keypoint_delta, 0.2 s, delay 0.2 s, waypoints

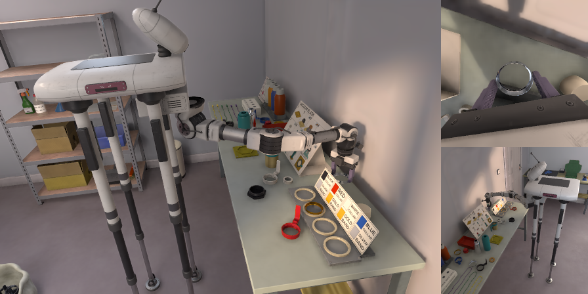R 500 789 1146, 1 100 0, 60 0 -80, 75. Base. Camera 1669, -4 46 89, 100 8 0

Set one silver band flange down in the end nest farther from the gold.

R498444496502499496497500503 B500500500
